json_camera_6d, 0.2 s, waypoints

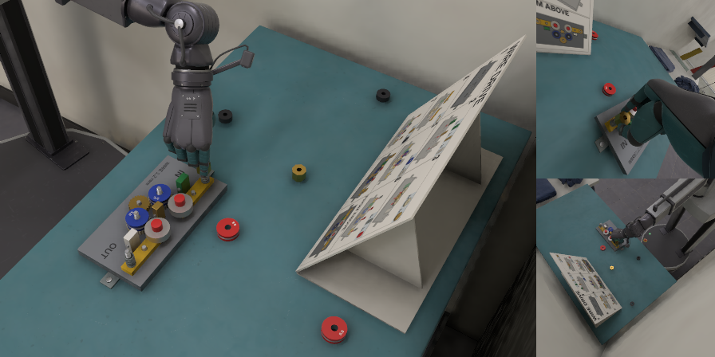R -108 -26 1078, 0 64 77, -5 77 -64, 1, tips 10 32 121, 17 64 123, 7 32 70, -8 28 64, -16 31 56. Base. Camera 890, 1 -63 -77
{"arm": {"position": [-0.108, -0.026, 1.078], "rotation": [0.999, 0.041, -0.033, -0.052, 0.769, -0.637], "gripper": 0.001, "thumb": [0.010, 0.032, 0.121], "index": [0.017, 0.064, 0.123], "middle": [0.007, 0.032, 0.070], "ring": [-0.008, 0.028, 0.064], "little": [-0.016, 0.031, 0.056]}, "base": [0.000, 0.000, 0.000]}

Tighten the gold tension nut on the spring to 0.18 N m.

{"arm": {"position": [-0.110, -0.026, 1.077], "rotation": [0.917, 0.314, -0.245, -0.398, 0.708, -0.583], "gripper": 0.000, "thumb": [0.024, 0.065, 0.104], "index": [0.021, 0.031, 0.110], "middle": [0.007, 0.032, 0.069], "ring": [-0.008, 0.029, 0.063], "little": [-0.016, 0.031, 0.058]}, "base": [-0.001, 0.000, 0.000]}
